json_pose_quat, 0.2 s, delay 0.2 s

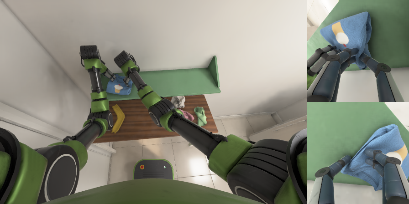R 648 160 1202, -1 24 -97, -64 74 19, 33, tips 0 -25 145, 12 25 147, -12 24 146. L 649 286 1244, 3 -38 -93, 51 80 -31, 0, tips 0 10 147, 12 -6 147, -12 -8 148. Base. Camera 104 2 1830, 52 0 -85, 0 -100 0
{"right": {"position": [0.648, 0.160, 1.202], "rotation": [0.034, -0.341, 0.933, 0.115], "gripper": 0.033, "thumb": [0.000, -0.025, 0.145], "index": [0.012, 0.025, 0.147], "middle": [-0.012, 0.024, 0.146]}, "left": {"position": [0.649, 0.286, 1.244], "rotation": [0.066, 0.254, 0.948, -0.182], "gripper": 0.000, "thumb": [0.000, 0.010, 0.147], "index": [0.012, -0.006, 0.147], "middle": [-0.012, -0.008, 0.148]}, "base": [0.000, 0.000, 0.000]}

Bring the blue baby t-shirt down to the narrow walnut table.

{"right": {"position": [0.646, 0.163, 1.199], "rotation": [0.033, -0.341, 0.933, 0.115], "gripper": 0.021, "thumb": [0.000, -0.018, 0.146], "index": [0.012, 0.018, 0.147], "middle": [-0.012, 0.018, 0.146]}, "left": {"position": [0.649, 0.287, 1.244], "thumb": [0.000, -0.018, 0.131], "index": [0.012, 0.014, 0.137], "middle": [-0.012, 0.014, 0.137]}}
